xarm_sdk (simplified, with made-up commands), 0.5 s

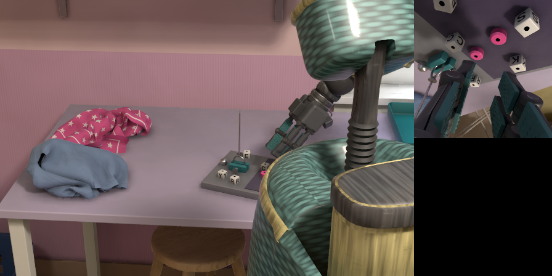R 659 -139 103, 5 63 -78, -100 7 -1, 30. Camera -774 502 870, 86 -27 -43, -30 -95 -1
arm.set_servo_cartesian([658.7, -139.2, 103.2, -179.5, 39.2, -93.8])
arm.set_gripper_position(225)

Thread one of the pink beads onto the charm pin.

arm.set_servo_cartesian([655.6, -140.5, 69.9, -179.6, 39.2, -93.9])
